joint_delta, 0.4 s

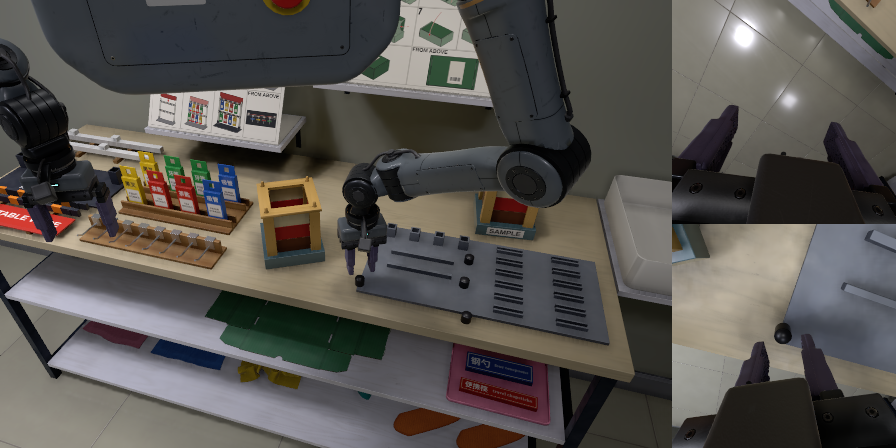R joints -17 27 -33 96 -30 -64 63, 214 -185 848, 0 0 -100, 8 -100 0, 37. L joints 47 82 -104 139 -49 -43 130, 150 320 1050, 0 0 -100, 0 -100 0, 94. Torso joints 687. Base. Camera -544 -45 1555, 79 -9 -61, -12 -99 -1

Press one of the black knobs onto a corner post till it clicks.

R506500490486513511494500 B500500500
